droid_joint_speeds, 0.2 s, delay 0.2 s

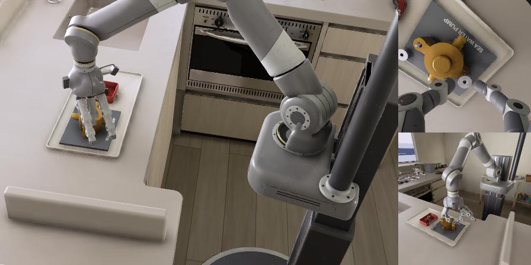R joints 19 45 33 87 -45 66 -133, 676 39 99, 0 0 -100, -73 68 0, 30, tips 0 -28 176, 30 124 157, 0 25 178, -30 125 157. Torso joints 846. Camera 110 1155 1150, 15 -74 -66, -95 -29 11

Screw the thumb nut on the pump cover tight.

[0.03, 0.02, 0.04, 0.01, -0.04, 0.01, -0.30, 0.86, 0.000, 0.000, 0.000, 0.000, 0.000, 0.000, 0.000, 0.000, 0.000, 0.000, 0.000, 0.000, 0.000]
